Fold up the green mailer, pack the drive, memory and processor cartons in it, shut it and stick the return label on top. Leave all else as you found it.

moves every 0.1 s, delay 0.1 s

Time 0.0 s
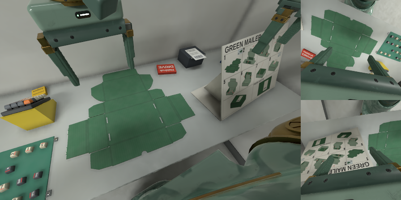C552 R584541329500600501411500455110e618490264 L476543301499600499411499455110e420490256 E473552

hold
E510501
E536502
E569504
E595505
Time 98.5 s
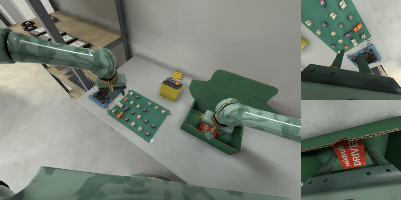C554 R574637306509598515416500554096e626566258 L462612339499598518400500492040e401529304 E506554

R502455492499498500500 L496454505505513503500
R508463487498495500480 L496455505504513503508
R521477478496490501500 L497455506504514503500
R532490469493485502480 L497455505504514503508
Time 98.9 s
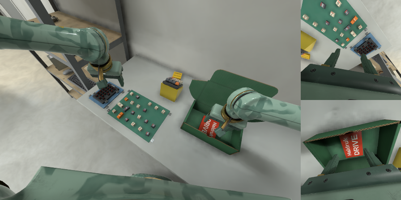C554 R575620303508599514414500550070e630557255 L460594341500597524401497511064e397520300 E506554

R537496464492482503500 L497454504505513502500
R537496464493482503480 L497454505505513502508
R537497465493482502500 L496455505504513503500
R534497468493483502500 L497459505504512503500
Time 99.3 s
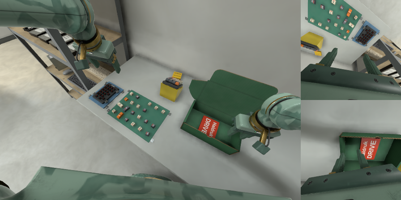C554 R590617288502600506404500527030e638547235 L459574343502595531405492531080e393513294 E506554

R521498480496489501500 L499475503503508502500
R507499493 L499491501
hold
hold
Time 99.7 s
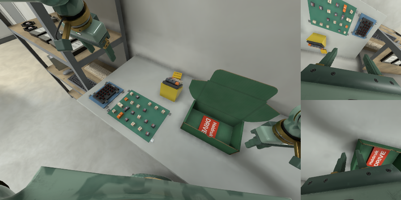C554 R600616279500600501401500510030e639540223 L458562345504594534410488543080e392510292 E506554

hold
B500499494
B499496483
B498493472
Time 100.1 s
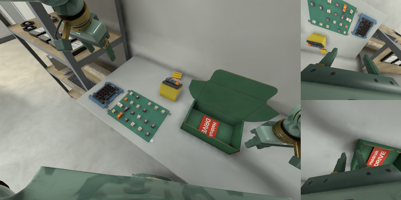C554 R600616279500600500401500511030e640540223 L458562345504594534410488542080e392510292 E506554

B498491461
B497489451
B496487443
B496485436
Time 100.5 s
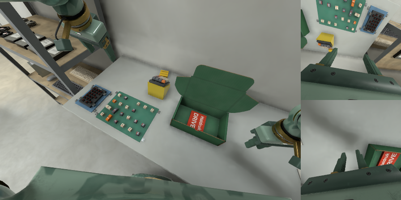C554 R600616279500600500401500511030e639540223 L458562345504594534410488542080e392510292 E506554

R501500499 B495484430
B495483425
B495482423
B495482424
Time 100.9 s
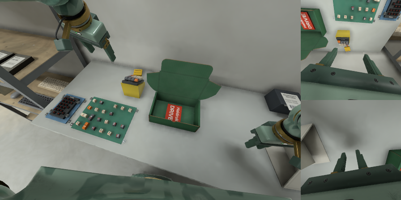C554 R600616279500600500401500511030e639540223 L458562345503594534410488542080e392510292 E506554

B495483425
B495484428
B495485435
B496486442
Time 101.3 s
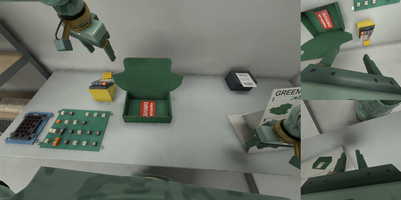C554 R600616279500600500401500511030e639540223 L458562345503594534410488542080e392510292 E506554

B497488450
B497491459
B498493470
B499496482
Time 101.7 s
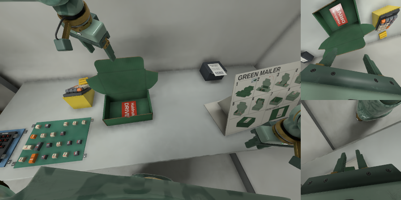C554 R599616279500600500401500511030e639540223 L458562345503594534410488542080e391510292 E506554

B500498492
B503494490
B508485477
B513475462
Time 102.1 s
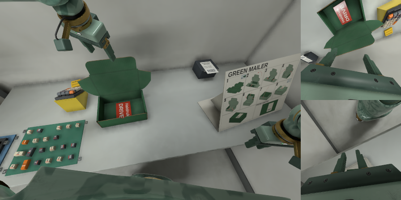C554 R600616279500600500401500511030e640540223 L458562345504594534410488542080e393510292 E506554

B516467449
B519461439
B521457433
B521456431
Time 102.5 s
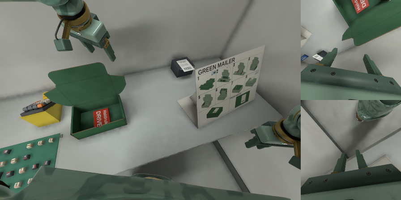C554 R600616279500600500401500511030e639540223 L458562345504594534410488542080e392510292 E506554

B520457433
B518460439
B516467449
B513476461
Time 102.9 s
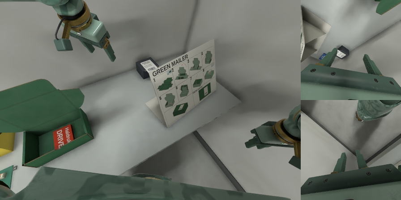C554 R599616279500600500401500511030e639540223 L458562345503594534410488542080e391510291 E506554

L497500499500500499500 B508485476
B503493490
B503497494
B508495488
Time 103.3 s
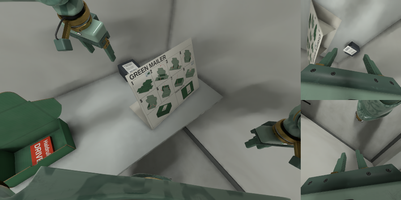C554 R599616279500600500401500511030e639540223 L458562345503594534410488542080e391510291 E506554

B512491479
B516488472
B520485465
B523482459
